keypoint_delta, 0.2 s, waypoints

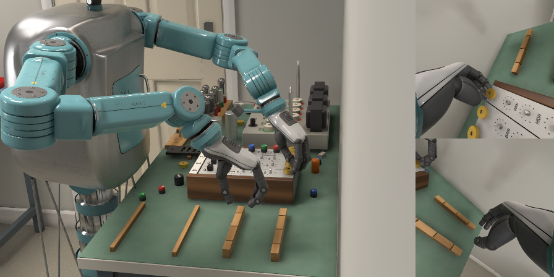R 37 510 988, -1 100 0, 97 1 -23, 30, tips 15 24 124, 24 69 126, 6 69 125. L 171 557 1231, 0 100 0, -71 0 70, 0, tips 6 -53 116, 24 -60 125, 6 -58 123. Base. Camera 643, -2 36 93, 100 6 0

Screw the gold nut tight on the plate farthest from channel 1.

R499500500t500500500i500501500m500500500 L498500500495499503501499496t511491497i497515495m499511495 B500500500
